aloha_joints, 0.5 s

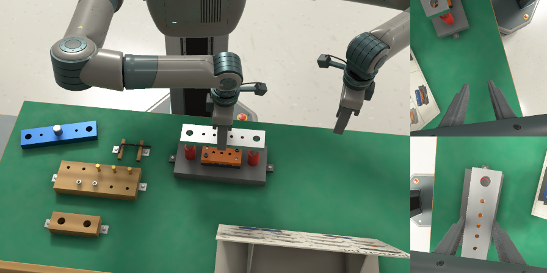R joints 103 9 -93 102 -78 86 10, 514 66 999, 0 0 -100, 99 -13 0, 56. L joints 114 63 -99 114 -75 97 -57, 516 369 1057, 0 0 -100, -95 31 0, 41. Torso joints 664. Base. Camera 1268 0 2117, -56 1 -83, 2 100 0
[1.992, 1.095, -1.721, 1.985, -1.306, 1.701, -0.989, 0.32, 1.799, 0.156, -1.626, 1.779, -1.363, 1.505, 0.172, 0.44, 0.664, 0.000, 0.000, 0.000]

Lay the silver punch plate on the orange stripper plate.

[1.992, 1.096, -1.721, 1.987, -1.306, 1.700, -0.988, 0.32, 1.790, 0.156, -1.633, 1.783, -1.373, 1.499, 0.185, 0.36, 0.665, 0.000, 0.000, 0.000]
